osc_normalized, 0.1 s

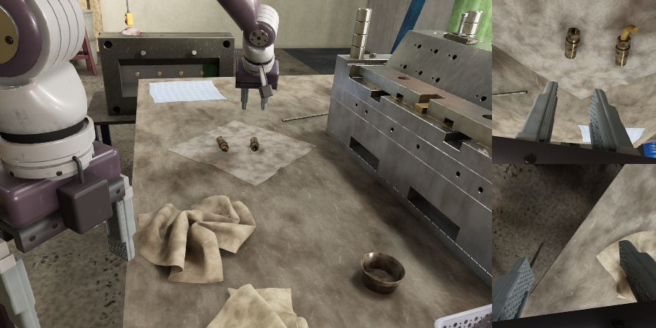R 414 16 936, 0 0 -100, 0 100 0, 94. L 236 645 901, -27 42 -87, -84 -54 0, 36. Camera 675 -127 1198, -45 76 -47, 85 52 4

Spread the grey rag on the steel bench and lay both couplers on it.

done
